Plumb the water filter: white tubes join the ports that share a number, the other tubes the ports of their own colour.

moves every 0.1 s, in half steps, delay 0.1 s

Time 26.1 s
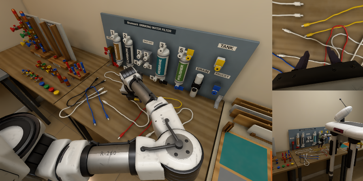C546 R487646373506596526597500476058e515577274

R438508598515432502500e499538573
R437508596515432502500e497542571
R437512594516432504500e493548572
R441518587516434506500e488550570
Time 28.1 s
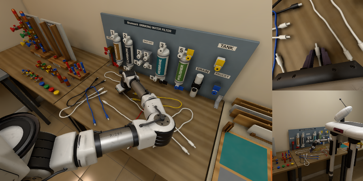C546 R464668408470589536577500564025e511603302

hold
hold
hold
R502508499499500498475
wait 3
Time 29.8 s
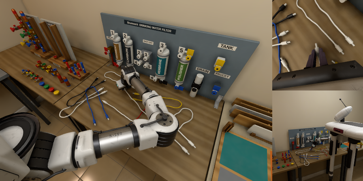C546 R470659408479589541589500545012e513597299

R599490499498568499500
R601490497498568499500
R598492496498568499500
R598494494498568499500e500488500
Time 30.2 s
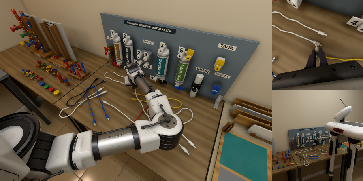C546 R489656408500589545600500500012e514593295

R593494497499564498500e499484511
R584494502500558500500
R565496511500544500500
R547492518500528500500
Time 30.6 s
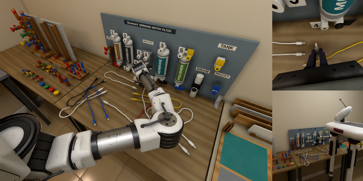C546 R508655408519590540590500457012e514591296

R525498514
hold
R500500500500500500500
R500500500
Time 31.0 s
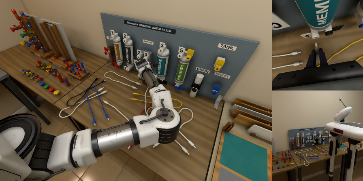C546 R514654411524590537584500446012e513591299

R500500500
hold
hold
R507498504
R515496508
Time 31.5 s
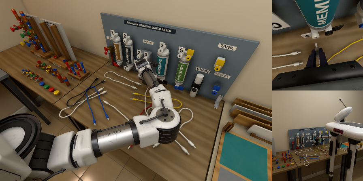C546 R514654410524590537584500446012e513591299

R518496512
R514498515
R510500514502500499500
R506500513
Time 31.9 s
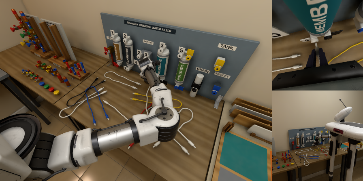C546 R517653413524590537584500446012e513591301

R505500511
R507500509
R506502507
hold
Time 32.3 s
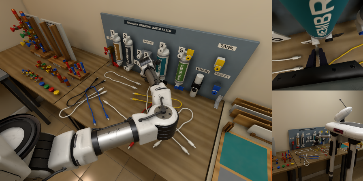C546 R518653415524590538584500446012e512592303

hold
R510502512
R514502521
R518502528
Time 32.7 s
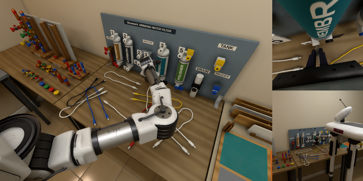C546 R519653416523590537584501446012e512592303

R521502531501500498500
R518502528
hold
R513502517e501496502
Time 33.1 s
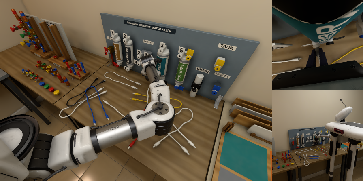C546 R519653417522591534584500446012e511592307

R507502509e507492488
R502502501e505498482
R499502498e505504486
Re502502493
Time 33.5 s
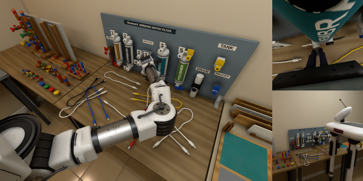C546 R519653417524590537584500446012e511591305

R498502499
hold
hold
R499502498500500500513
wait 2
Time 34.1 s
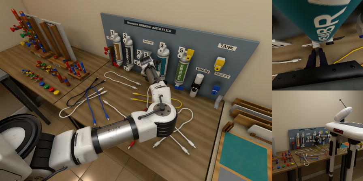C546 R519653417524589538584500446012e512591305

hold
R497496497
R482474488500492500500
R464452477502482499500
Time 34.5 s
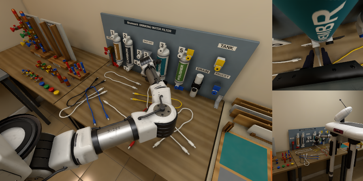C546 R519653416524589538584500446025e512591304

R432448465504464499500e514474444
R408460459506448498500e514484438
R386480457504438499500
R378494457502436499500
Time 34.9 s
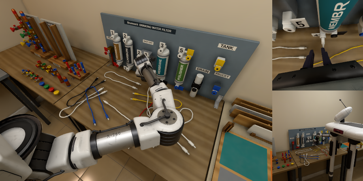C546 R507645410516588544594500466025e514588295

R374508456499438502500
R374510458498438501500
R371514455496440501500e502504491
R371516455496440501500e501498502
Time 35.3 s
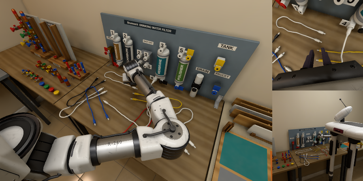C546 R483644401497588548600499508025e515590288

R373514454498442501500e500502506
R373514454498442501500e498510517
R378516455498442501500e496514524
R389520458498444501500e496518530
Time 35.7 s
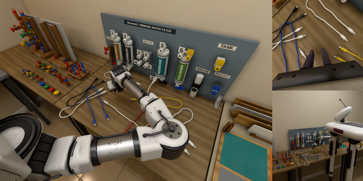C546 R457647392479589541588499547025e515591289

R419524469499454502500e496518524
R452532478499468502500e496524516
R481516493501482502500e498510507
R493508498500494500500e499510502
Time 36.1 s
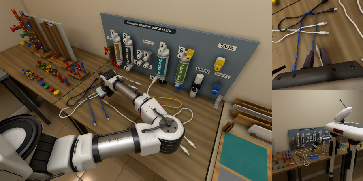C546 R440652385466589532569500573025e514594294

R500502500e500506500
hold
hold
hold
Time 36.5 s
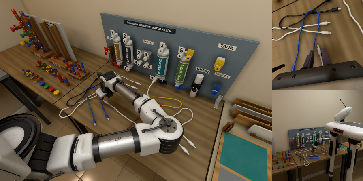C546 R439653384466589531567500574025e514596294

hold
R504520499500496500500
R506540498500492500500
R506554498
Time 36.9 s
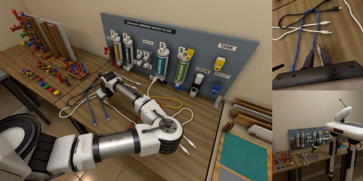C546 R440656384465589530566500576025e514596294

R503558497500496500500e498524499
R502552499
R500540500
R500522500
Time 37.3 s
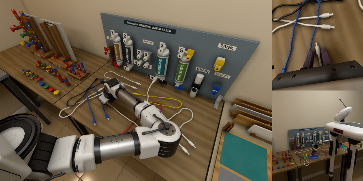C546 R440666384464589529564500577025e514602293

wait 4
R500502500500500500475
hold
hold
hold
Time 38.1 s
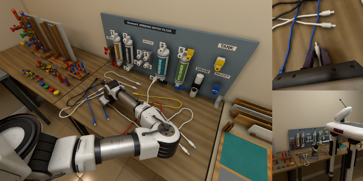C546 R440668384464589529564500577024e513603293

hold
hold
R501486502500504500500
R501458504499510498500
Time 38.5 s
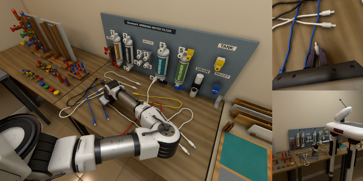C546 R440668384464589529564500577012e513603293

R495434520499526498500
R488430545499548498500e497458542
R482440569500564500500e485462573
R478450585500568500500
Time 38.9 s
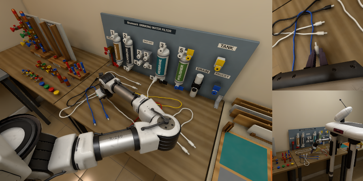C546 R439656390473589536580500560012e513598297

R478456591502570499500
R476460592502570499500
R479460591502570499500e445476609
R488456591502568499500
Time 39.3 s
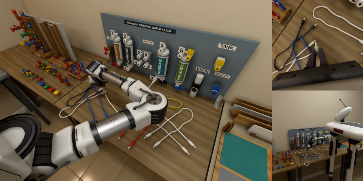C546 R434647408492589545599500517012e507593317

R517452583502562499500
R558452569500550500500e476470534
R598460548500540500500e503472495
R623470524500532500500e519482472
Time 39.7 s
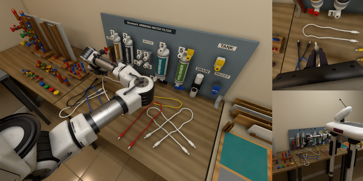C546 R440638423510589544597500478012e497588332

R633480507500530500500e529494457
R637482501500528500500e530490452
R632486499502528499500e526492458
R626486498501526498500e521494463
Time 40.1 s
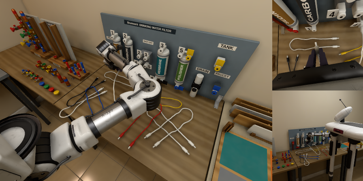C546 R467634425519589541591500458012e502585325

R606490502499522498500e511496480
R577494514500514500500e503500495
R542496517500508500500
R516500512
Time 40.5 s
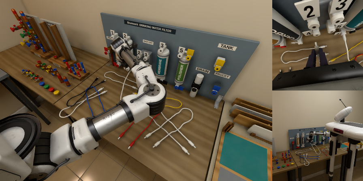C546 R486632427524589538584500446012e505584320

hold
R500500500
hold
hold
R507500502
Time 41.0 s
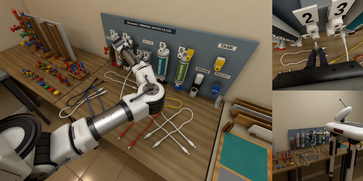C546 R487632428525589538584500446012e504584321

R514500505
R514500506
R508500508502498499500
R507500510
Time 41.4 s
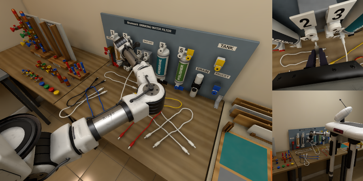C546 R489632429525589538584500446012e504584321

R507500510500500500500
R507498510
R505498509
R504500507
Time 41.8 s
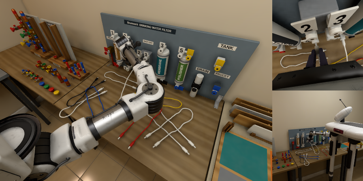C546 R490632431525589538584500446012e504585322

hold
hold
R507500510
R514500519
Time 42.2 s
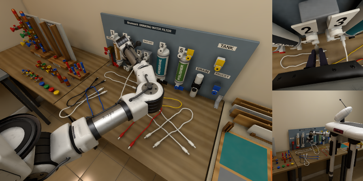C546 R491632431525589538584500446012e504585322

R518500526
R521500531
R518500528e492498510
Re495492505
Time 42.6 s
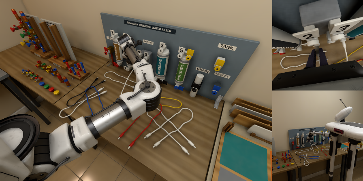C546 R492632433523590536584500446012e502585325

R513500517
R506500507
R502500501
R499500498
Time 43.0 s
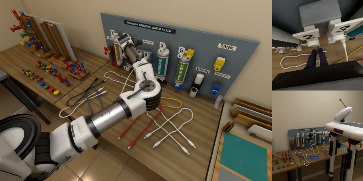C546 R492632433524590537584500446012e502584325

R499500498
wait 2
R499498498500500500510
R499498498500500500507
hold
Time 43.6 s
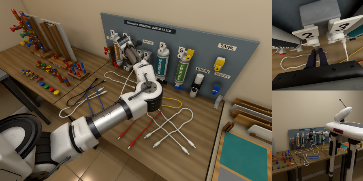C546 R492632433524589539584500446012e503585323

hold
hold
hold
R489488499
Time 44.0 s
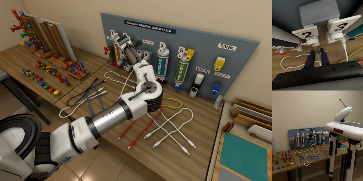C546 R492632433525589539584500446019e503584323

R472466497
R443462510498500501500
R411484531495500504500e460486559
R388516552491500507500e441498581
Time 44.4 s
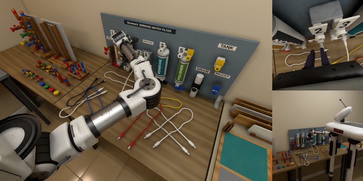C546 R484626433524589538584500446019e502582325

R383540557490500507500e429512590
R387552556490500507500e424520585
R389556556490500507500e415522584
R387556556490500507500
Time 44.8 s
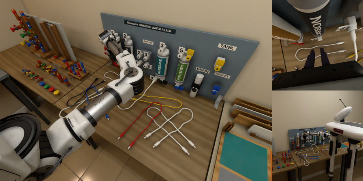C546 R461634445520593531584500446019e489583342

R385554557490500507500
R389552558490500507500
R395552554491500507500e381524564
R415550544493500504500
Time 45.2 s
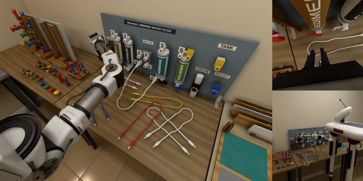C546 R438645456515596523584500446019e468590357

R444546530
R473536516
hold
R498504501
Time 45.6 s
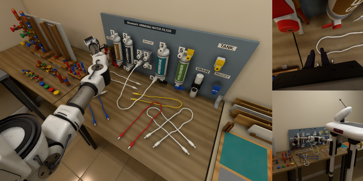C546 R428654461514597521584500446019e451594364

R500498500
hold
hold
R496518501
R492538502
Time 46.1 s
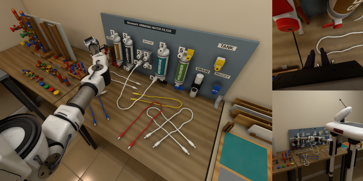C546 R428654461514597521584500446019e451594364

R490556501
R496560501
R498554501
R500542500
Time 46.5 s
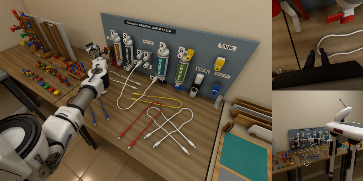C546 R427664461514597521584500446019e449599364

R498522501
hold
hold
hold
R500500500498500501481
